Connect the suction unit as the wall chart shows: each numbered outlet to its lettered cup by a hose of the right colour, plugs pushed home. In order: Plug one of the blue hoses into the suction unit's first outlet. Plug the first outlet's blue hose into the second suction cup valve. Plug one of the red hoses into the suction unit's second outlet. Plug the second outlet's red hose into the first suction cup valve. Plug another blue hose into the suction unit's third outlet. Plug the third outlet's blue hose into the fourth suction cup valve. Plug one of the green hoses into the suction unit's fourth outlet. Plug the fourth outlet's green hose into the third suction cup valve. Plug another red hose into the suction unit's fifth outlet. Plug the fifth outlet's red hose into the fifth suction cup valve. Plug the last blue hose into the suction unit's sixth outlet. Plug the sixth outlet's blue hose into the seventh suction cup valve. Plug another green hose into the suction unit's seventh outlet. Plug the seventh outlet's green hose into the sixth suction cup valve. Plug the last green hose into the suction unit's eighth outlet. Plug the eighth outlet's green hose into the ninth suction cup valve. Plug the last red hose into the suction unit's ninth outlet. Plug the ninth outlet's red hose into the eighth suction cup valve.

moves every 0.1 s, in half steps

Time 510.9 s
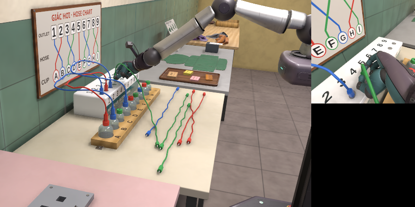C521 R459609615430571494486495599004t519533608i518557608m507546563r490543556l478542551e570521584

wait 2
R500500500497504500500
R498502501496506498500
R498506501
R500508503497502500500
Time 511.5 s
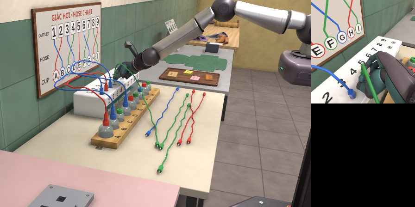C521 R458609615431572494489497599004t519533608i518557608m507546563r490543556l478542551e570522584

R501508502
R503506500
R503506500
R503504500
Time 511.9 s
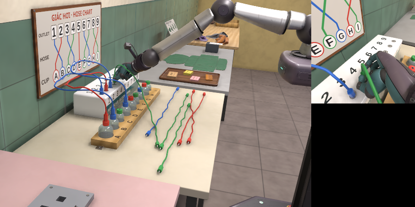C521 R458611615431572494489497599004t519533608i518557608m507546563r490543556l478542551e570524584

R503506500
R503506500
R503508500
Rt500513493i503488492
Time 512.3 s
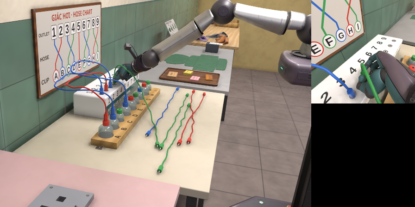C521 R458611615430572494489497599004t519533607i518557608m507546563r490543556l478542551e570525584

Rt500515492i503486491
Rt500517490i503484489
Rt501519489i504483488
Rt501521487i504481486
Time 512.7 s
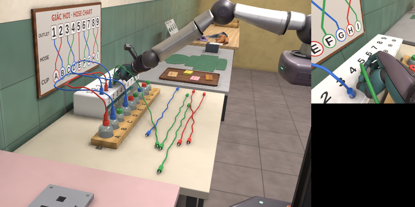C521 R458612615430572494489497599004t520533607i519556608m507546563r490543556l478542551e570525584

Rt501522486
hold
R504504499498500501500
R507506502495500510500
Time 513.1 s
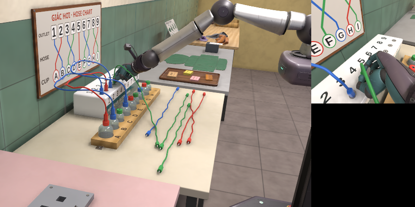C521 R458612615430572494489497599004t520533607i519557608m507546563r490543556l478542551e570525584

R510506502492500518500
R510510502493500516500
R507510499498500510500
R506514498503500503500
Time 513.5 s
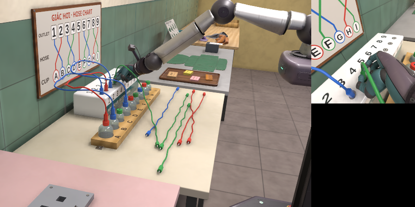C521 R458612616425565492489500599004t520533607i519556607m507546563r490543556l478542551e569524583

R506516498506500500500
R505518496
R506520495504500499500
R506524498
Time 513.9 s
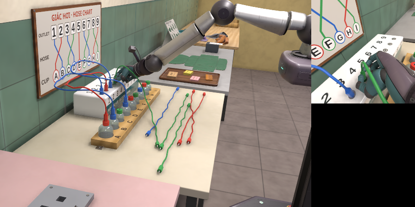C521 R459612616424564494489496599004t521533607i519556607m507546563r490543556l478542551e569525582

R506526498
R506526498
R504528499
R504528499
